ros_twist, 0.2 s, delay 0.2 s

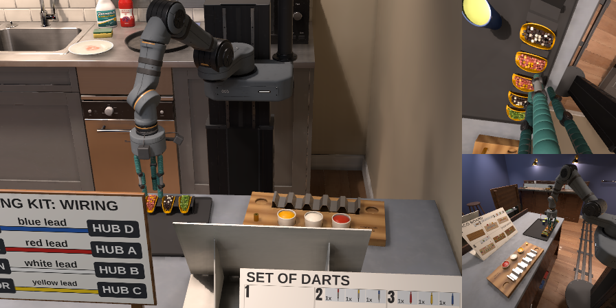R 525 -208 929, 0 0 -100, -48 -88 0, 38. Base. Camera 2099 204 1917, -87 -10 -48, -10 100 -3

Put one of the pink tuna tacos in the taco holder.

twist: {linear: {x: 0.000, y: 0.001, z: 0.045}, angular: {x: 0.00, y: 0.00, z: 0.00}}
gripper: {position: 0.035}
cmd_vel: {linear: {x: 0.000, y: 0.000}, angular: {z: 0.00}}
